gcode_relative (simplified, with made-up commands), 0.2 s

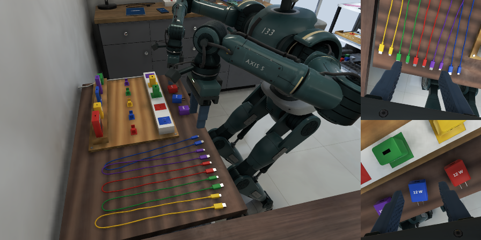R 430 -143 99, 13 2 -99, -25 -97 -5, 53. L 463 323 234, 10 0 -100, 0 -100 0, 56. Base. Camera 633 794 614, -20 -76 -62, -97 25 0

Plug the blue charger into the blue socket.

T1 G91 G1 X-1.3 Y11.7 Z-12.9 A1.7 B8.2 C-1.1 S53.0
